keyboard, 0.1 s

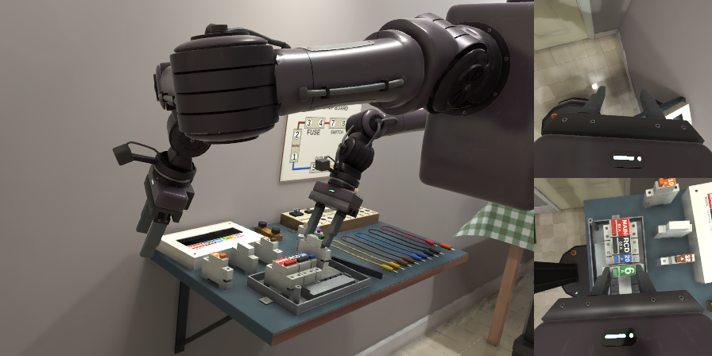R 156 346 988, -32 90 -30, -68 0 73, 43. L -176 301 757, -31 94 12, -35 -23 91, 63. Base. Camera 458, 3 22 97, 99 -12 0

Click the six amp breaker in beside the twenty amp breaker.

R> f8 s1 x13
